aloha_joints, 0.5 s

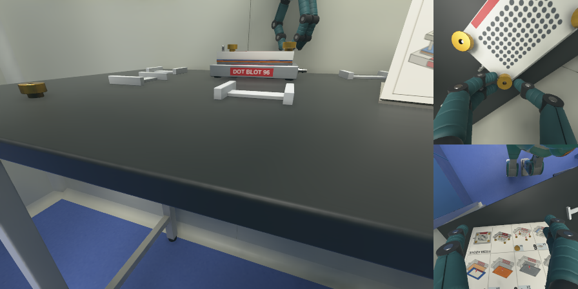R joints 160 80 -73 119 138 -107 -7, 330 -172 257, 0 0 -100, 0 100 0, 126, tips 0 -75 146, 12 74 147, -12 74 147. L joints 132 59 -90 56 -74 93 92, 670 265 74, 0 -1 -100, 40 92 0, 27, tips 0 23 146, 12 -22 146, -12 -22 147. Torso joints 289. Base. Head 40 25. Camera 156 59 52, 69 58 -42, 64 -77 0
[2.301, 1.034, -1.568, 0.980, -1.295, 1.624, 1.601, 0.22, 0.000, 0.023, 0.146, 0.012, -0.022, 0.146, -0.012, -0.022, 0.147, 2.787, 1.398, -1.269, 2.079, 2.402, -1.871, -0.126, 1.00, 0.000, -0.075, 0.146, 0.012, 0.074, 0.147, -0.012, 0.074, 0.147, 0.289, 0.000, 0.000, 0.000, 0.698, 0.437]

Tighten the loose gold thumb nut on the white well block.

[2.353, 1.050, -1.671, 1.017, -1.236, 1.584, 2.708, 0.14, 0.000, 0.018, 0.146, 0.012, -0.018, 0.146, -0.012, -0.017, 0.147, 2.790, 1.398, -1.267, 2.077, 2.404, -1.873, -0.125, 1.00, 0.000, -0.075, 0.146, 0.012, 0.074, 0.147, -0.012, 0.074, 0.147, 0.288, 0.000, 0.000, 0.000, 0.697, 0.437]
